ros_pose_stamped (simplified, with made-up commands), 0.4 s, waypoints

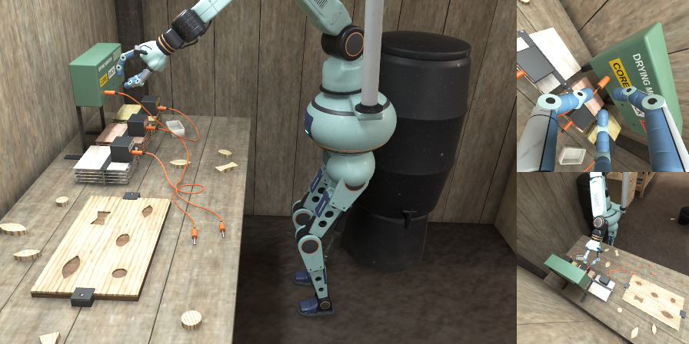R 681 266 1086, 76 -4 -65, 30 -87 39, 33, tips 0 -25 146, 21 12 146, -21 12 146. Base. Camera 326 1684 1529, -3 -88 -47, -100 2 3
pose: {position: {x: 0.6811, y: 0.2658, z: 1.0862}, orientation: {x: 0.881, y: 0.223, z: 0.399, w: 0.121}}
gripper: {position: 0.0328}
thumb: {thumb_x: 0.0000, thumb_y: -0.0245, thumb_z: 0.1461}
index: {index_x: 0.0208, index_y: 0.0122, index_z: 0.1461}
middle: {middle_x: -0.0215, middle_y: 0.0119, middle_z: 0.1462}
base: {forward: 0.0000, left: 0.0000, turn_left: 0.000}

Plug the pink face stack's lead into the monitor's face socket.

pose: {position: {x: 0.6655, y: 0.2664, z: 1.1071}, orientation: {x: 0.882, y: 0.223, z: 0.397, w: 0.122}}
thumb: {thumb_x: 0.0000, thumb_y: -0.0251, thumb_z: 0.1463}
index: {index_x: 0.0206, index_y: 0.0123, index_z: 0.1462}
middle: {middle_x: -0.0215, middle_y: 0.0121, middle_z: 0.1460}
base: {forward: 0.0001, left: 0.0000, turn_left: 0.000}
